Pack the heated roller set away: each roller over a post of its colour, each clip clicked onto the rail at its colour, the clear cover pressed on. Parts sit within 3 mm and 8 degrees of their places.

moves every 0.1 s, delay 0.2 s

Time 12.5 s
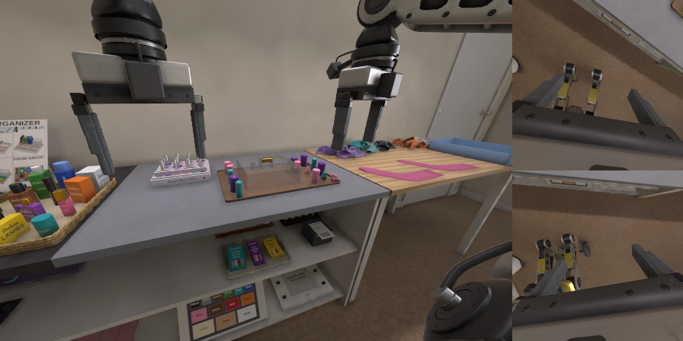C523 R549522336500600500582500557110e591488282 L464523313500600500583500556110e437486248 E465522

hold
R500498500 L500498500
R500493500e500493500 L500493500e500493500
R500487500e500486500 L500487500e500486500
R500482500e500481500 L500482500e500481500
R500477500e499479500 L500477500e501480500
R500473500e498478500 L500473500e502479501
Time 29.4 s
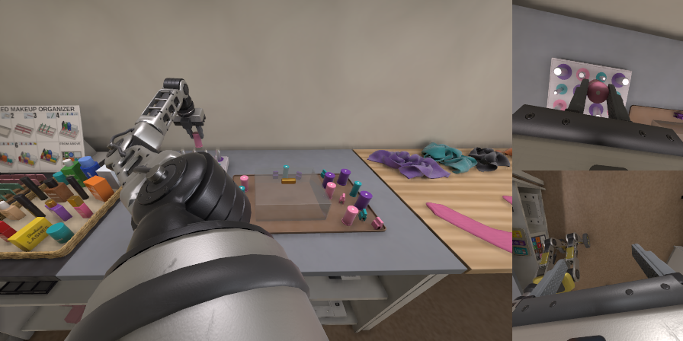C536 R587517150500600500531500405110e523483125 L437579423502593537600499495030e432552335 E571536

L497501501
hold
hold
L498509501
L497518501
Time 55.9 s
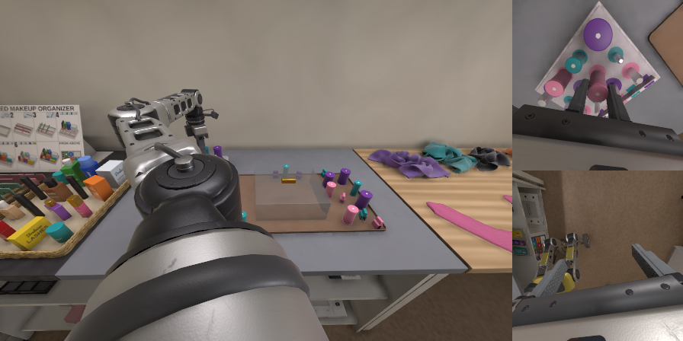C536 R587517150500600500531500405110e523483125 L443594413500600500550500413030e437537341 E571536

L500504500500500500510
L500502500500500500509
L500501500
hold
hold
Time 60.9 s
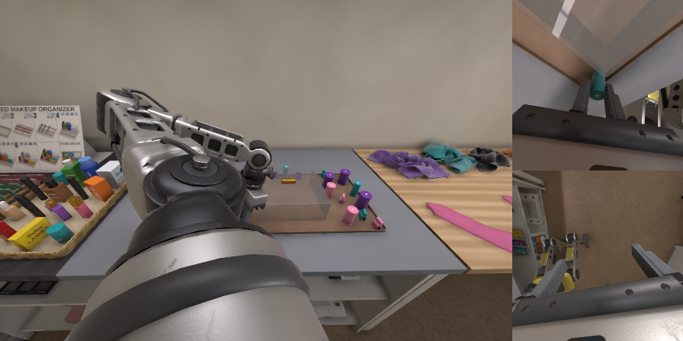C536 R587517150500600500531500405110e523483125 L489607336478597487550500413023e433530338 E571536

L483460517499509501500
L476464525499510500500e485489480
L470472531500510500500e487485479
L466479534500510501500e488480479
L465486536500510501500e492483483
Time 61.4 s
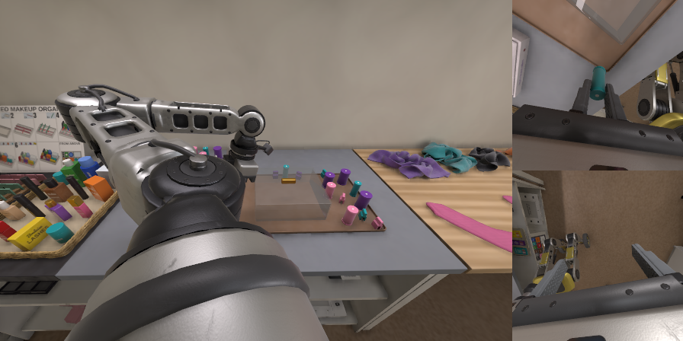C536 R587517150500600500531500405110e523483125 L482587344476597490536500407023e426527329 E571536

L464490537501510500500e494490486
L463495538501510500500e495497490
L462498538501510501500e496501494
L463499538500510501500
L463500538500510500500
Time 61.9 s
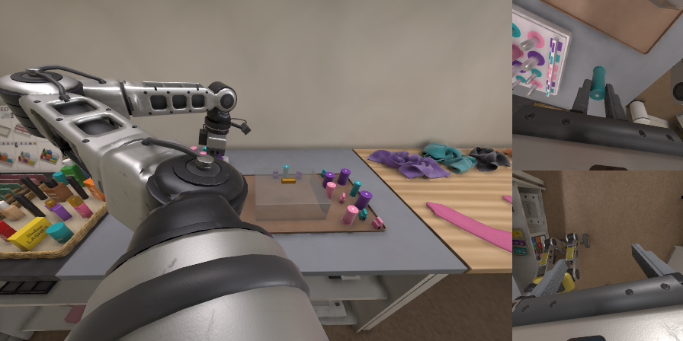C536 R587517150500600500531500405110e523483125 L463579364475597495519500402023e421520321 E571536

L463501538501510500500
L463501538501510500500
L464501538501510501500
L464501538501511501500
L464502538501511501500
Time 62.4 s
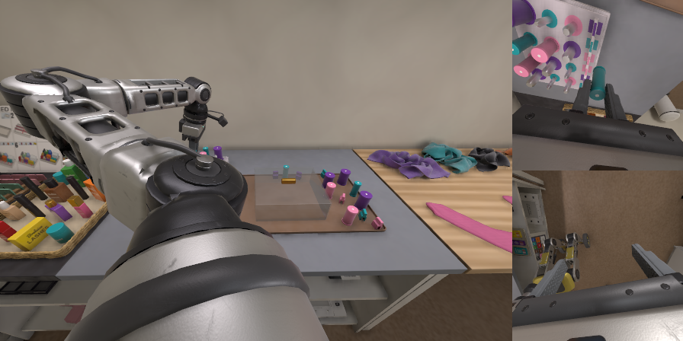C536 R587517150500600500531500405110e523483125 L443579384475597499500499400023e422521322 E571536

L464502538500510500500
L466503537501509500500
L469504534501509501500
L476504526501507501500
L484503518501505501500
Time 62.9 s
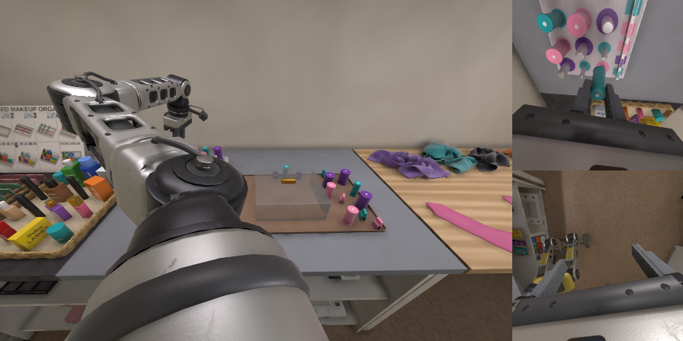C536 R587517150500600500531500405110e523483125 L424580405475597504482500402023e428524331 E571536

L492502510
hold
L500500501500500500500
hold
L501500500
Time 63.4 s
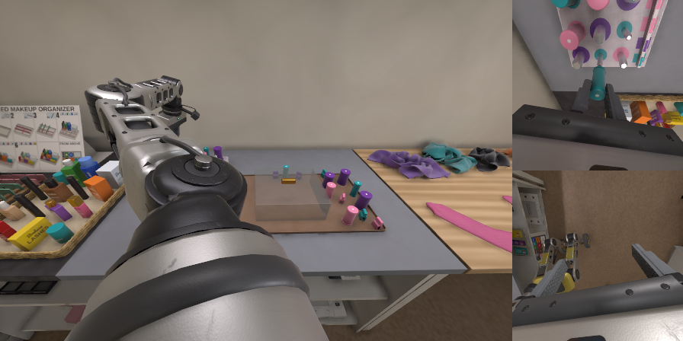C536 R587517150500600500531500405110e523483125 L416581413475596507474500403023e433527337 E571536

L501502500
L500508500
L500516500
L500520500
L500520500
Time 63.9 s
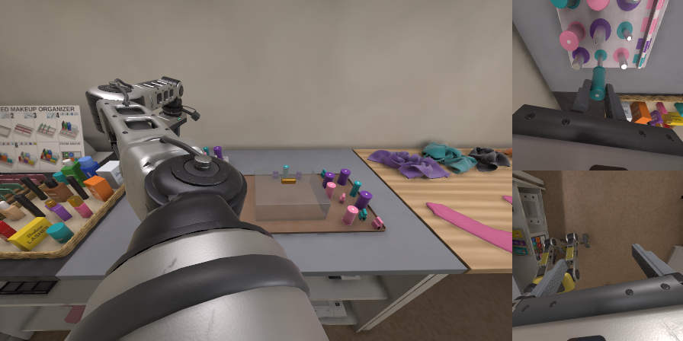C536 R587517150500600500531500405110e523483125 L416583413475597507474500403023e433527337 E571536

L501522500
L501524500
L500521500
L500515500
L500508500
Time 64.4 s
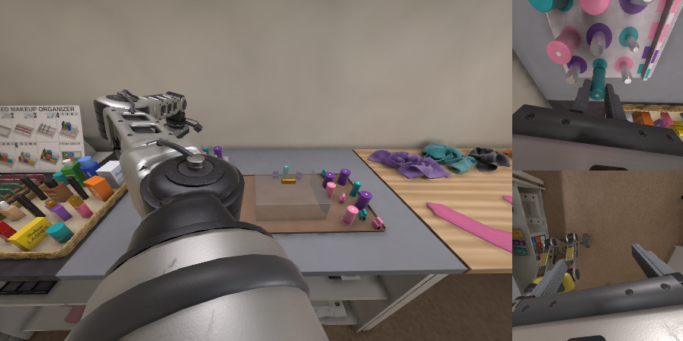C536 R587517150500600500531500405110e523483125 L416595413475597507474500403023e433532338 E571536

L500504500500500500510
L500502500500500500508
hold
hold
hold
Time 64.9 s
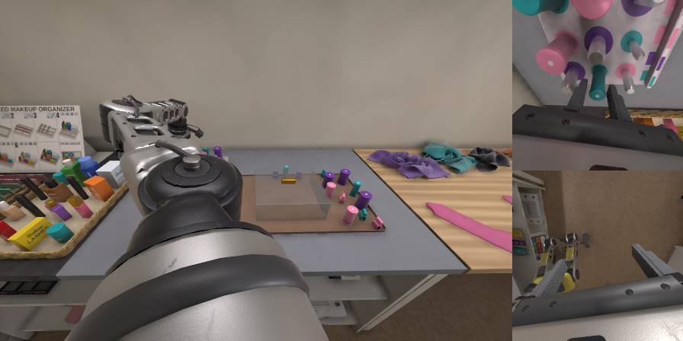C536 R587517150500600500531500405110e523483125 L416599413475597507474500403031e434534338 E571536

hold
L500488500
L502476499
L514471497499497498500
L529473496499493496521
L543483495499492495500
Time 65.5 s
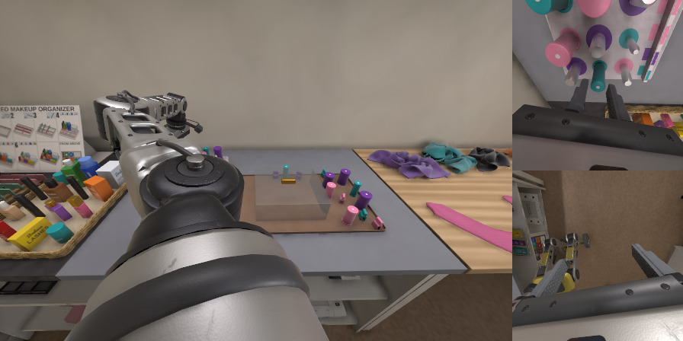C536 R587517150500600500531500405110e523483125 L417593413475597507475500403031e433532338 E571536

L552494494499491494500
L556499494499491494500
L556500494499491494500
L556501493499491494500
L556501493500491494500
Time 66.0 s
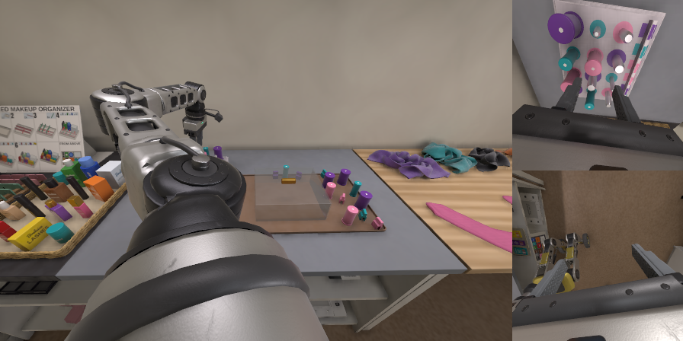C536 R587517150500600500531500405110e523483125 L439587410483599502489500401052e434528338 E571536

L556500493500491494500e510508510
L556500494500491494500
L556500495500491494500
L555500494501491494500
L556500494501491494500
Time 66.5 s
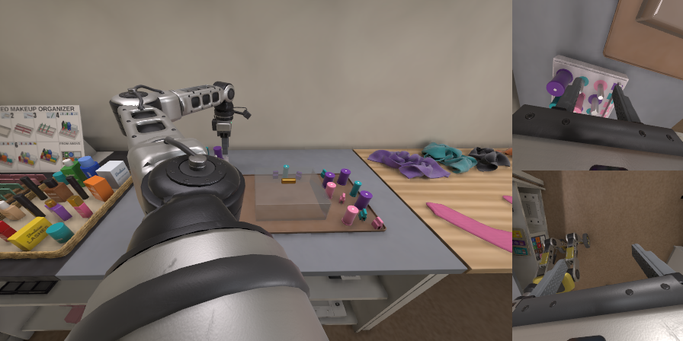C536 R587517150500600500531500405110e523483125 L473587406495600500508500400052e439531343 E571536

L556500494501491494500
L556501494501491494500
L555500494501491494500
L555500495502491494500
L555500495502491495500
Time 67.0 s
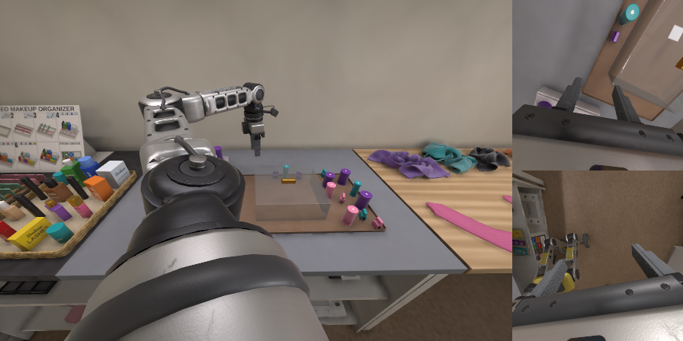C536 R587517150500600500531500405110e523483125 L500587402504600501523500403052e449532349 E571536

L556500495502491495500
L555500495502491494500
L555500495502491494500
L555501495503491495500
L555502495503491495500
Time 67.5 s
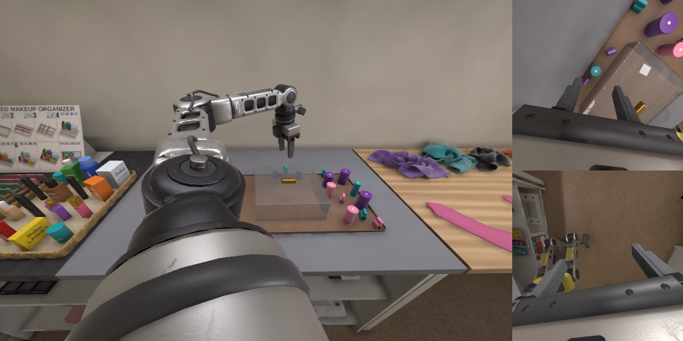C536 R587517150500600500531500405110e523483125 L531587399514599506539500408052e463535355 E571536

L555503495503491495500e536504505
L555504495503491495500e539503502
L555504496504491495500e541504500
L554508496504491495500e541505497
L553510496504491495500
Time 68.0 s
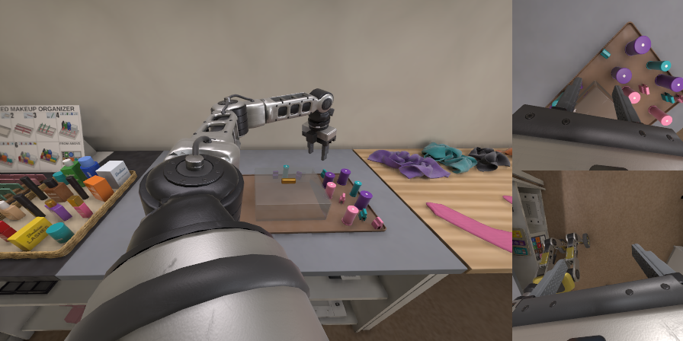C536 R587517150500600500531500405110e523483125 L561588396521597514555500416052e484538358 E571536

L549513496504491496500
L543517496504492496500
L531518498503494497500
L519516499502496498500
L508509500
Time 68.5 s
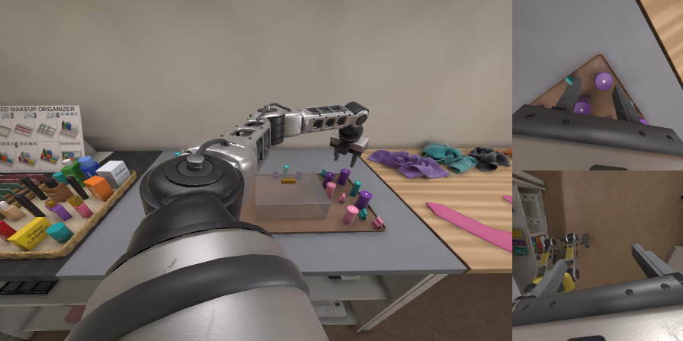C536 R587517150500600500531500405110e523483125 L590595392526593525569500427052e507542354 E571536

hold
hold
L500500500
L500502500
L499510500
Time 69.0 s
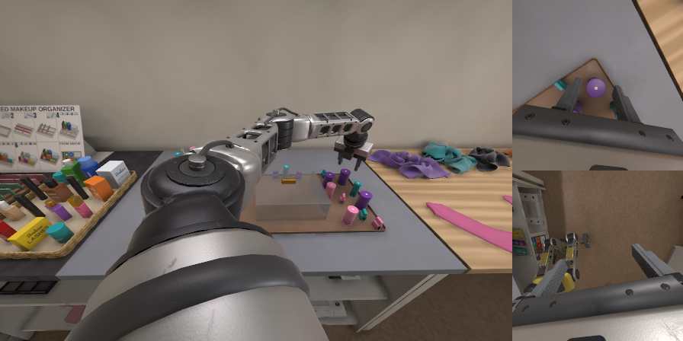C536 R587517150500600500531500405110e523483125 L593598392526593526571500429052e512544352 E571536

L499518499
L499521499
L500519500
L500513500
L500508499
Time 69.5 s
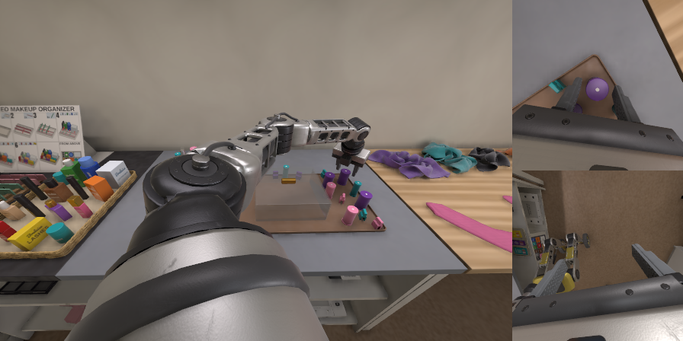C536 R587517150500600500531500405110e523483125 L593606392526593526571500429052e512546351 E571536

L500504500
hold
L500500500
L500500500500500500460
L500500500500500500460
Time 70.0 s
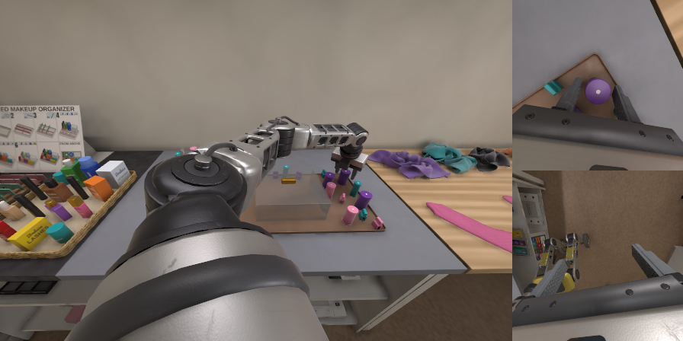C536 R587517150500600500531500405110e523483125 L593609392526593526571500429052e512548351 E571536

L500500500500500500463
hold
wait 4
L499488500500498500500
L498476501500496500500
L493464501500494500500e493482506
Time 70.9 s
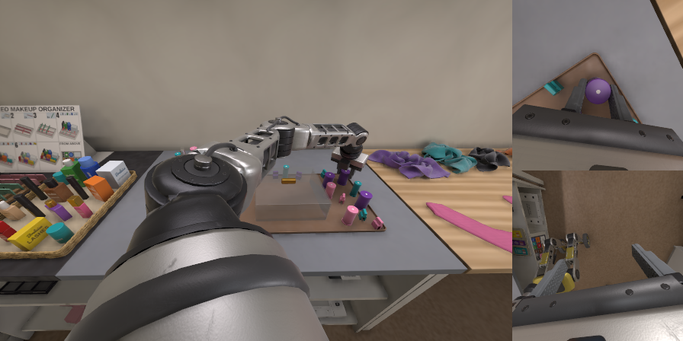C536 R587517150500600500531500405110e523483125 L593609392526593526571500429036e512548351 E571536

L486458503500490500500
L474458505500488500500
L465464507500488500500
L456472509500488500500
L452479509500487500500
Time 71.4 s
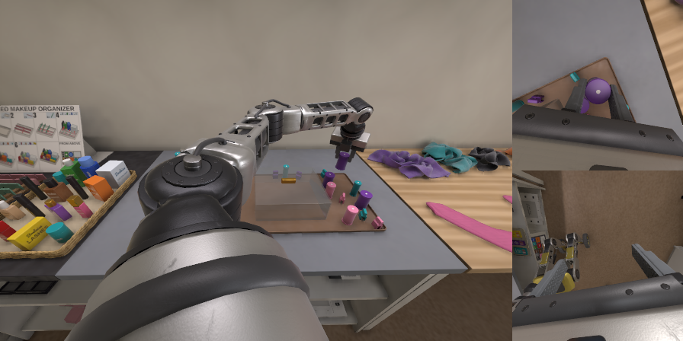C536 R587517150500600500531500405110e523483125 L585588394522593531581500442036e506540354 E571536

L449486510499487500500
L447491510499487500500
L446496510500488501500
L447498510500488501500
L447500510500487500500
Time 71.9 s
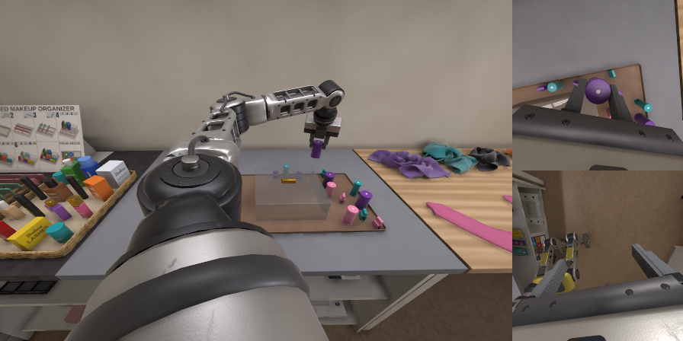C536 R587517150500600500531500405110e523483125 L558579399514593535593500463036e484537358 E571536

L446500510500487500500
L446500509499488500500
L447500509499488500500
L447500510500487500500
L447500510500487501500e470498488
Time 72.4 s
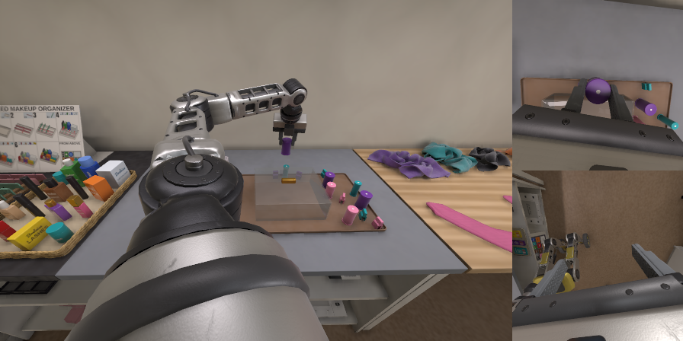C536 R587517150500600500531500405110e523483125 L528579405506593537599499486036e462535354 E571536

L446500509500487501500e473500487
L446500509500488500500
L446500509500488500500
L447500509500487500500
L447500509500487500500
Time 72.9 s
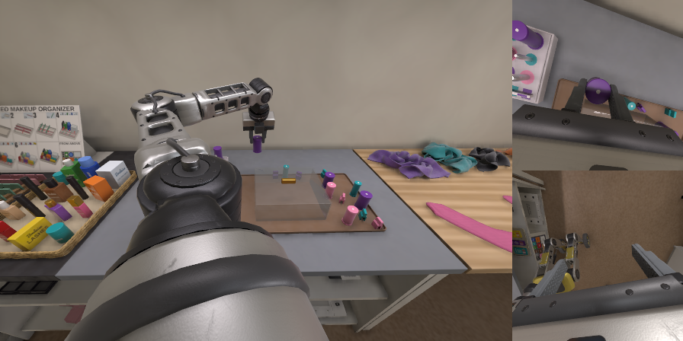C536 R587517150500600500531500405110e523483125 L499579411497593537600500509036e445534347 E571536

L446500510500487501500
L446500510500488501500e486502489
L447500509500488500500
L447500508500487500500
L447499509500487500500
